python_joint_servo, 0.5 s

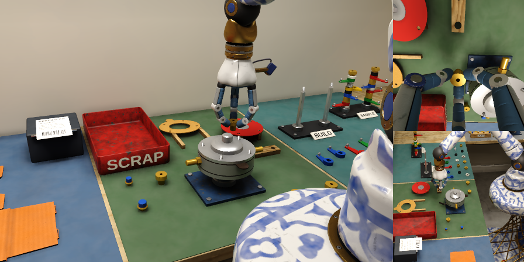R joints 46 41 41 102 -34 50 -130, 510 -123 110, -1 0 -100, -78 63 1, 18, tips 0 -18 146, 14 9 146, -15 9 145. Torso joints 573. Base. Camera -65 379 429, 75 -52 -42, -56 -83 3
arm.servo_j([0.796, 0.718, 0.715, 1.785, -0.594, 0.876, -2.268])
arm.gripper.move(0.018)
arm.move_thumb(0.000, -0.018, 0.146)
arm.move_index(0.014, 0.009, 0.146)
arm.move_middle(-0.015, 0.009, 0.145)
torso.move(0.573)
base.move(0.000, 0.000, 0.000)

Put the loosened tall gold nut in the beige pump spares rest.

arm.servo_j([0.599, 0.886, 0.446, 1.632, -0.512, 0.744, -1.690])
arm.gripper.move(0.004)
arm.move_thumb(0.000, -0.006, 0.140)
arm.move_index(-0.001, -0.002, 0.136)
arm.move_middle(0.001, 0.000, 0.137)
